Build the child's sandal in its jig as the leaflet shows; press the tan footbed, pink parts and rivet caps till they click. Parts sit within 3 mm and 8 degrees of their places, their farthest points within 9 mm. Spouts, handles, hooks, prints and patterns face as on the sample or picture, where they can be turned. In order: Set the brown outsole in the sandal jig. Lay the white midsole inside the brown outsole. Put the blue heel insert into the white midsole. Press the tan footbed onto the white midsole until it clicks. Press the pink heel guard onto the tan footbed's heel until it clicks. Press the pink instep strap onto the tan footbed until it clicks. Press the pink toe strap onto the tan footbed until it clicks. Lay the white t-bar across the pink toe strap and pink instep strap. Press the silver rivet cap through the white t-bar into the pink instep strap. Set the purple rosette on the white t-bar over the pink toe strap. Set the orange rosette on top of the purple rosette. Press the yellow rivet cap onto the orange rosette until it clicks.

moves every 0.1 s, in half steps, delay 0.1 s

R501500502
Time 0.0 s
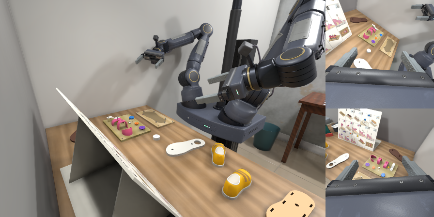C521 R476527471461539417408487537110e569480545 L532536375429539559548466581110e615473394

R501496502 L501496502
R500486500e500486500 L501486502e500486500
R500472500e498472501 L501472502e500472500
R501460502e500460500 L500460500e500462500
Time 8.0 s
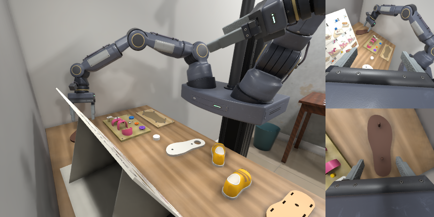C521 R402591423505595470402500482079e467500456 L531499352432540561551466579110e615435368

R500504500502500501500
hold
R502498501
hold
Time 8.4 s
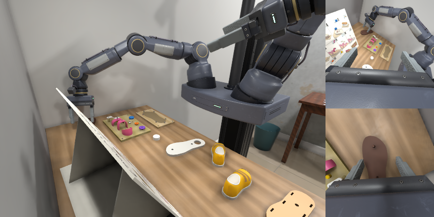C521 R402593423506596472402500481079e467501456 L531499352432539561551466579110e615435368

R499498508508500503500
R501498515516500503500
R502496518524500504500
R503496522530500506500
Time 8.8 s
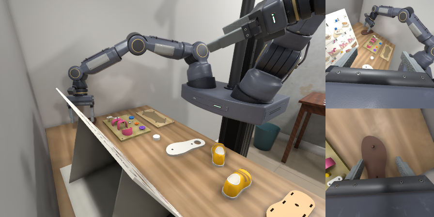C521 R401593425504598479402500481079e468500453 L531499352432539561551466579110e615435368

R502494524533500507500
R501494528533500507500
R501494528533500507500
R504496527533500507500
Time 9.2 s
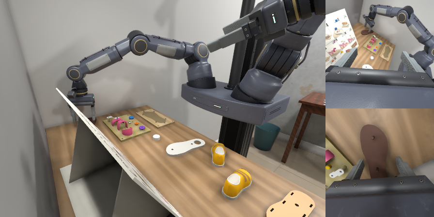C521 R401592430499600503402500482079e471500445 L531499352432539561551466579110e615435368

R502494526533500507500
R502492526534500505500
R502492526534500505500
R502492526533500507500
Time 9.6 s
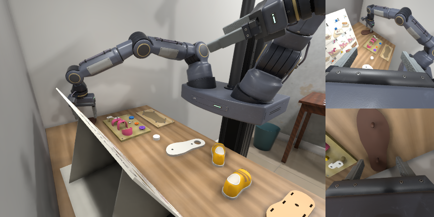C521 R401591436495596528402500481079e474505439 L531499352432539561551466579110e615435368

R503492522527500507500
R503494516520494503500
R502498511515472488500
R501498504512444472500
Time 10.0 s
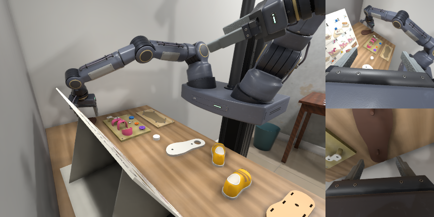C521 R401590440491589545403501477079e476508436 L531499352432539561551466579110e615435368

R501498503510422459500
R502498501508408452500
R501498503509404450500
R501498503509400448500
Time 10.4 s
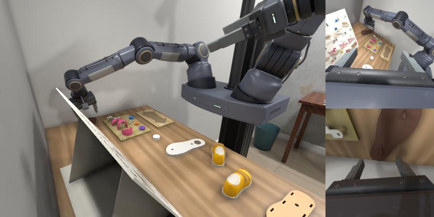C521 R401589440491588546437530429079e475507437 L531499352432539561551466579110e615435368

R503500503509400448500
R502498501511400449500
R502498501511400449500
R502498501511402449500
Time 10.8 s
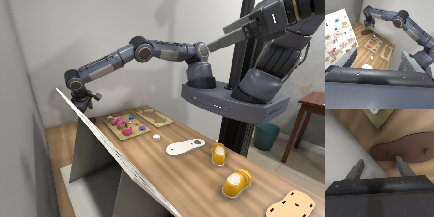C521 R401589440491588546515547413079e474507439 L531499352432539561551466579110e615435368

R503498503509400448500
R501498503509402450500
R501498503510404451500e499504504
R502500501510402451500
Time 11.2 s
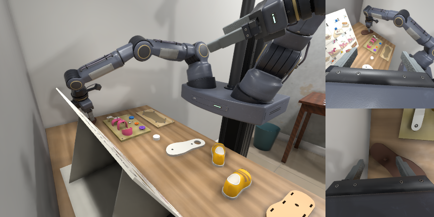C521 R401589440491589546583532454079e473506440 L531499352432539561551466579110e615436368

R502500501510406453500
R501498503508420458500
R503498503505452474500
R502498501501482490500
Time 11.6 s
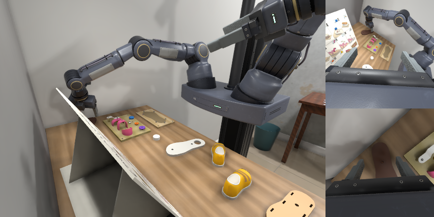C521 R401589440491589546599502516079e473505442 L531499352432539561551466579110e615436368

R502498501
hold
hold
hold
R503498503
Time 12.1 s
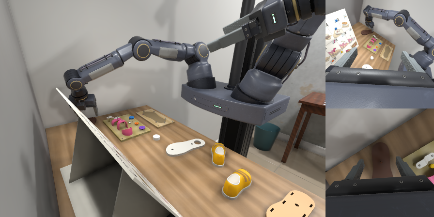C521 R401589440491589545598500519079e473506442 L531499352432539561551466579110e615436368

hold
hold
hold
R503502505502500501500
R503510510504500501500
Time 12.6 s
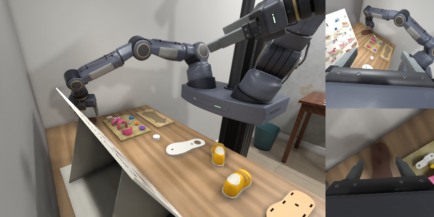C521 R402590440491588546598500519079e473505442 L531499352432539561551466579110e615436368

R503524510
R503534510502500501500
R504538508
R503536503
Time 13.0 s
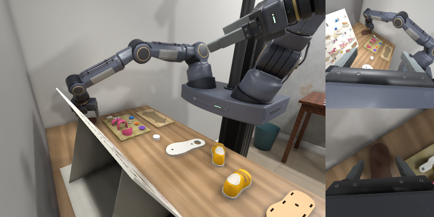C521 R402596442491587548598500519079e472511442 L531499352432539561551466579110e615436368

R502524501
R502512501
hold
hold
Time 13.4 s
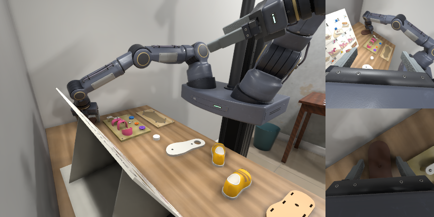C521 R402600442491587548598500519079e472514442 L531499352432539561551466579110e615436368

R501500503500500500460
R501500503500500500460
R501500503500500500460
hold
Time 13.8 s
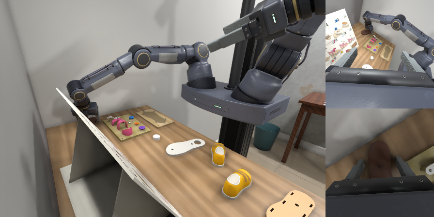C521 R402600442491587548598500519074e472515442 L531499352432539561551466579110e615436368

R502500501499500502460
R504500501499500502460
R501500503500500500490
R501500503500500500490
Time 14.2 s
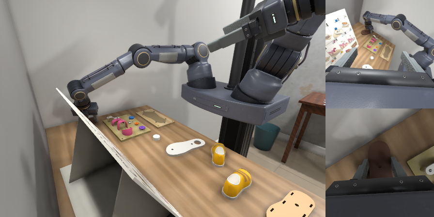C521 R402600442491587548598500519054e472514442 L531499352432539561551466579110e615436368

R501500503500500500490
hold
hold
hold
